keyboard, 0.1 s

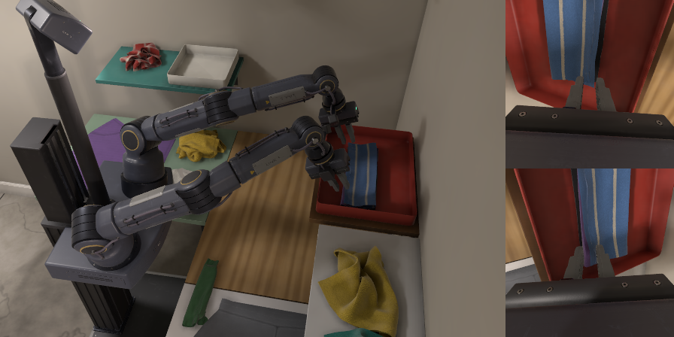R 231 968 917, 48 88 -1, 86 -47 -19, 19. L 279 968 1117, 39 92 -9, -90 40 20, 19. Base. Camera 2154, -1 70 72, 100 2 0

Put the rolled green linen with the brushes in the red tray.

R> a2 r3 z3 L> a3 r3 w1 z3
